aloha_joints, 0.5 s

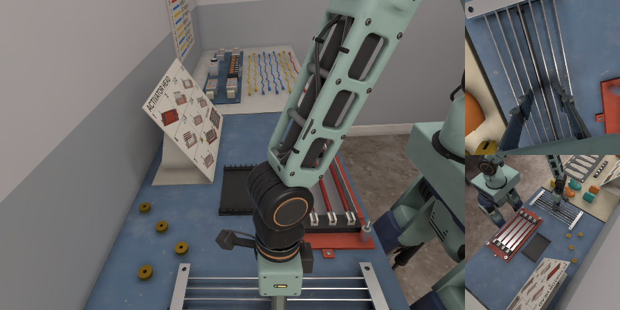R joints -31 42 -5 114 8 24 20, 422 194 35, 0 0 -100, -1 -100 0, 47. Torso joints 403. Base. Camera 451 459 564, 8 -82 -57, -100 -4 -8
[-0.533, 0.736, -0.085, 1.995, 0.135, 0.418, 0.352, 0.34, 0.403, 0.000, 0.000, 0.000]

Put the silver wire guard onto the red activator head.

[-0.539, 0.689, -0.093, 2.009, 0.129, 0.451, 0.356, 0.27, 0.403, 0.000, 0.000, 0.000]
